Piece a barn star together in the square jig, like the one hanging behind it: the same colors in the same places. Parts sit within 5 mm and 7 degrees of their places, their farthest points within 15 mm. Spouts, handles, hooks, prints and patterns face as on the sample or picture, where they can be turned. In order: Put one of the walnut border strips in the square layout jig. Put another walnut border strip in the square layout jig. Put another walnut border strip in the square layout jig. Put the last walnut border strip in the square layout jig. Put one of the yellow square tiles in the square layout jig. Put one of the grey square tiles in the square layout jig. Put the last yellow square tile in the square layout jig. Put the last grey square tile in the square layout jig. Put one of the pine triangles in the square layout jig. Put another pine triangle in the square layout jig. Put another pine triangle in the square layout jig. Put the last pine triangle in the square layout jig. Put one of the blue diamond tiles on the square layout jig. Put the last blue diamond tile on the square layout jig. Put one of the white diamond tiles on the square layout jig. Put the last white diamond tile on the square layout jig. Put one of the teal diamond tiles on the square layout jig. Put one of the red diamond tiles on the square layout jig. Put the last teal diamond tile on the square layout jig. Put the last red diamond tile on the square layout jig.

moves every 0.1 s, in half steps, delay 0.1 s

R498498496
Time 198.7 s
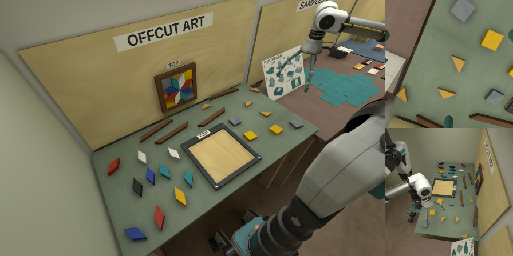C546 R632629455500600500414500449175t500404700i583548700m417548700e701570396

R493500496t500506500i495497500m505497500
R482504493t500512500i490494500m510494500
R480504493t500512500i490494500m510494500
R484502494t500511500i491495500m509495500
Rt500511500i490495500m510495500
Rt500511500i491495500m509495500
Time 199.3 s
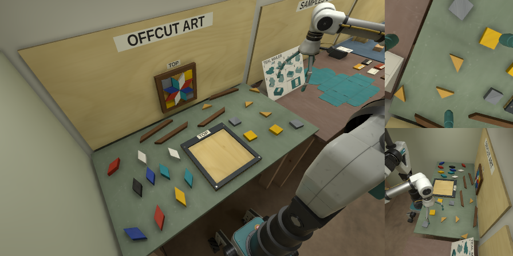C546 R629630454500600500414500449148t500420700i570540700m430540700e700569397

Rt500511500i491495500m509495500
Rt500511500i491494500m509494500
Rt500511500i491494500m509494500
Rt500511500i490494500m510494500
R498496496t500511500i490495500m510495500
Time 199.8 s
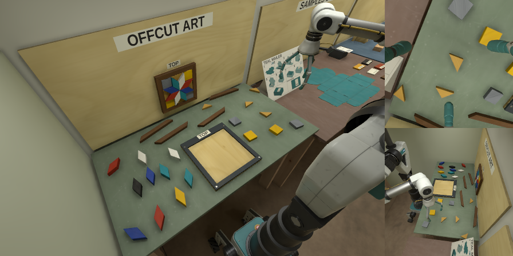C546 R629630454500600500414500449115t500437700i556532700m444532700e700569397

R497494495t500511500i490495500m510495500
Rt500512500i490494500m510494500
Rt500512500i490494500m510494500
Rt500512500i490494500m510494500
Rt500512500i490494500m510494500
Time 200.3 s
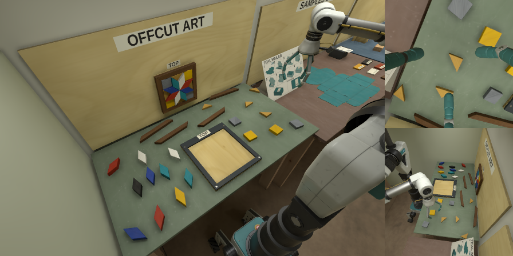C546 R629630454500600500414500449078t500456700i540523700m460523700e700569397

Rt500505500i489494500m511494500
Rt500506500i495497500m505497500
R497498497i496497500m504497500
R487500499501496498500t500507499i495497499m505497499
R465506504503488497500t500501500i498499500m502499500
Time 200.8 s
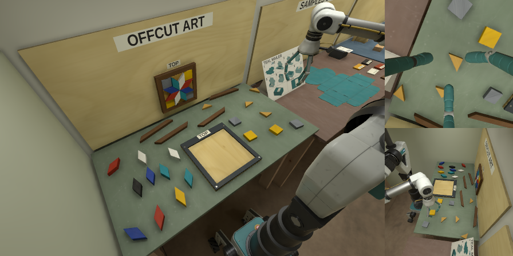C546 R629630454500600500414500449050t500469700i528516700m472516700e700569398

R436512510503478497500t500499500
R403522511502468494500i501501500m499501500
R375534510502460494500
R348546501502452494500e399498577
R329558490501446498500e388512577
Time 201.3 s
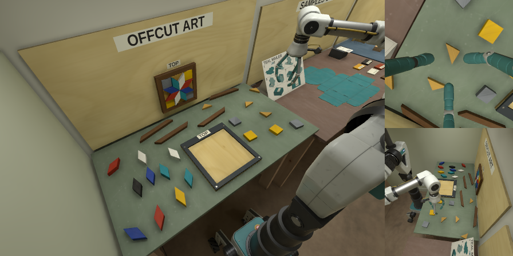C546 R616633456503600501423503437048t500469700i526515699m474515699e691567406

R318566475500444500500e376526575
R317572461497444503500e377528566
R328572449498448506500e381534555
R346566443498454506500e397536543
R374554444498462506500
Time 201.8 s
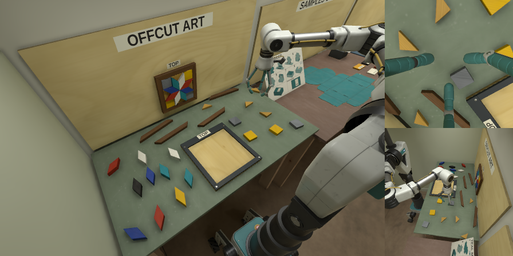C546 R578648451503600501454503411048t500469700i526515699m474515699e661571422

R407540454498472506500
R445524468
R475510483499492504500
R492502491499496502500
hold
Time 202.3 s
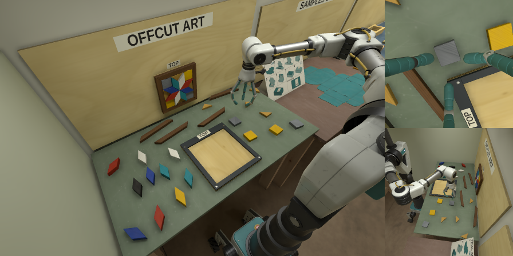C546 R563655444500600500468500405048t500469700i526515699m474515699e652574425

hold
hold
R489504501
R476514506
R450530515
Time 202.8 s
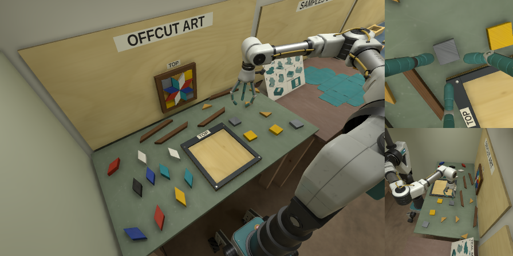C546 R562656444500600500469500405048t500469700i526515699m474515699e651575425

R427546524
R409556529
R403562532
R403562532
R402562531
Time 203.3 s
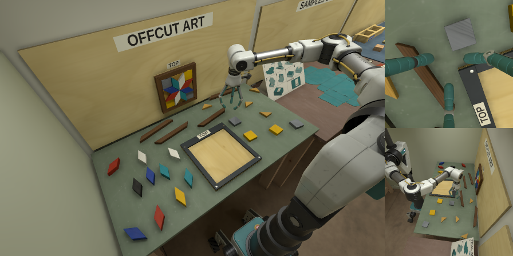C546 R547665449501600499469499405048t500469700i526515699m474515699e637579427

R400560533
R403558532
R422548525e407528485
R446536517
R472520508
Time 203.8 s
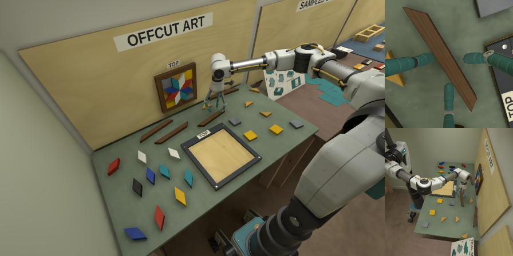C546 R528678456501600499469499405048t500469700i526515699m474515699e612587425

hold
hold
hold
hold
R495514493
R492532491
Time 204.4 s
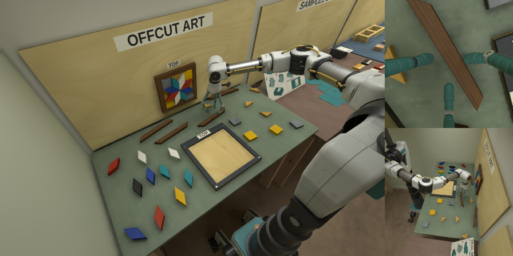C546 R526680457500600500469500405048t500469700i526515699m474515699e611588424

R492548488
R492554491t500503500i498499500m502499500
R495546493t500509500i493496500m507496500
R497534495t500502499i497498499m503498499
Rt500505498i493496498m507496498
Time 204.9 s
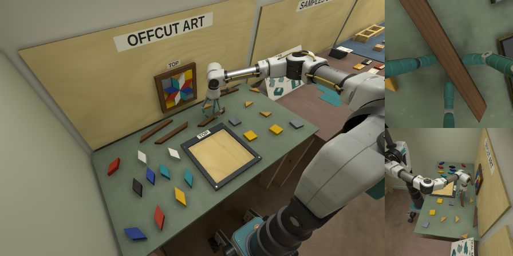C546 R525689456500600500469500405038t500475700i522513699m478513699e608593423

R500508497t500504499i493496499m506497499
Ri494496499
Ri494496499
Rm503501499
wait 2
R500496497
R500482497
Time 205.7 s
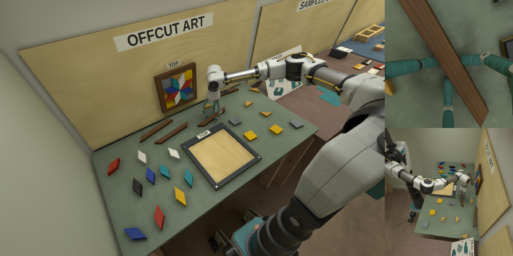C546 R525691456500600500469500405033t500477699i522513699m481510698e608595423

R501466496500502500500m503502500
R505452488502510501500e516476509
R510446479503518500500e526468509
R519442463501530498500m503499499
R525438453500540500500
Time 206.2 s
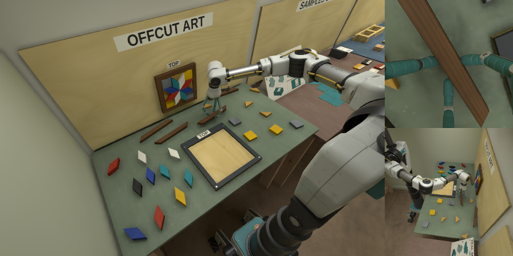C546 R526684454500600501464500407033t500478699i522513699m481510699e610591424

R527444444498548499500
R531456442498550499500
R530470441498552499500m503501499
R530482441500552500500m503501500
R530490441500552500500e541494504
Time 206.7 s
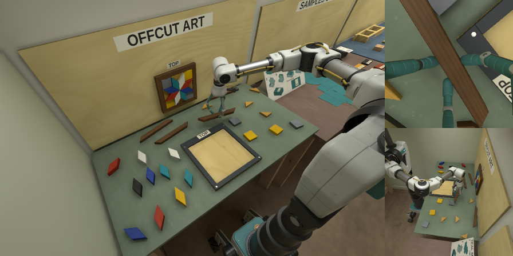C546 R532675443500600500433500426033t500478699i522513699m481509698e622586426

R530496441500552500500
R530496441498552499500
R531498440498552499500
R533498441498552499500m503501499
R530498441500552500500
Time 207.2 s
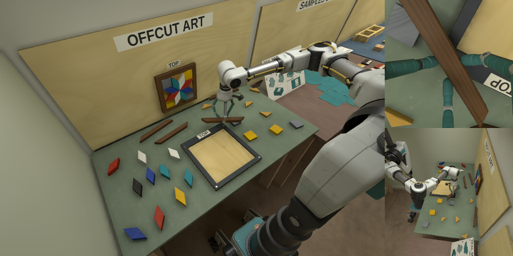C546 R539675431500600500411501455033t500478699i522513699m481509699e629586427

R531498442500552500500
R530498441500552500500
R530498441498552499500
R530498441498552499500
R530500441498552499500e531506498
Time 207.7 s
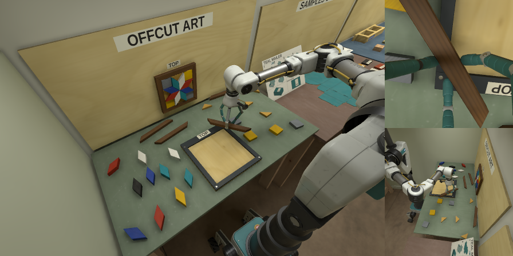C546 R544675421500600500401500486033t500478699i522513699m481509698e634588427

R530504441500552500500e530510496
R530512441500550500500t500502499m503502500e530510496
R530520441500552500500
R531530442500552500500
R529534443500550500500
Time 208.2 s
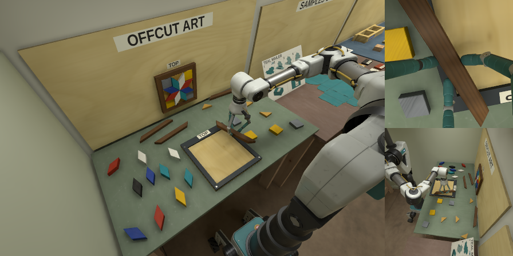C546 R551678409500600500403500525033t500478698i522513699m481510699e640591426

R525532453500540500500
R517524465499530502500
R510514479
hold
hold
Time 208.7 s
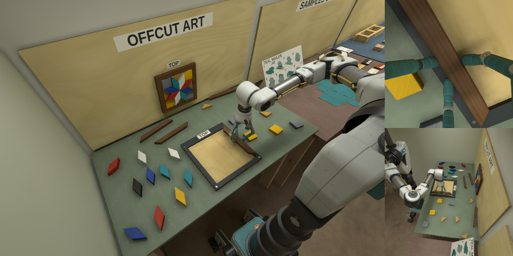C546 R555683403500600500410500544033t500478698i522513699m481510699e643596425

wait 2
R498504499501500498500
R497508497503500497500
R497512497
R498512496
R501510498
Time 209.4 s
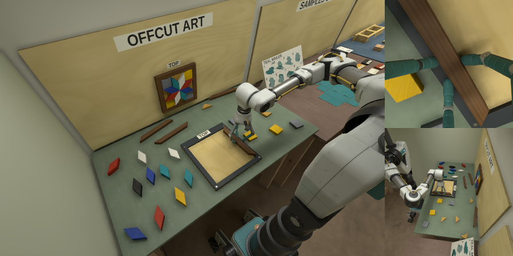C546 R555684403501600500410501544033t500478698i522513699m481510699e641596425

Rt500501500i495497498
Ri498499500m501500500
R501496498t500499500i501500500m499500500
Rt500498500i501501500m498501500
Rt500497500i501501500
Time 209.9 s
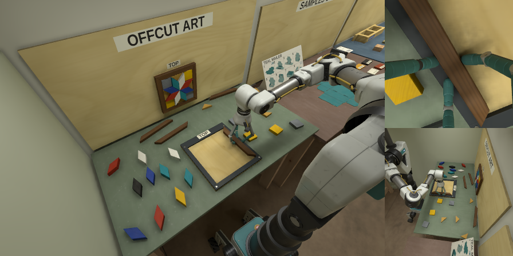C546 R555686403501600500410501544034t500477698i524513700m481510699e642597424

Rt500497500i502501500m497502500
hold
Ri501500500m497502500
Rt500498501
R498490499t500493501i504502500m494504501
R498474499
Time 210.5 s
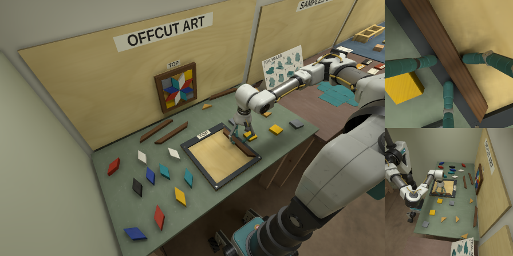C546 R555685403501600500410501544042t500474699i525514700m477513699e642597424

R498460499
R498454496
R498456496t500499500m499501500
R500460497
R500470497
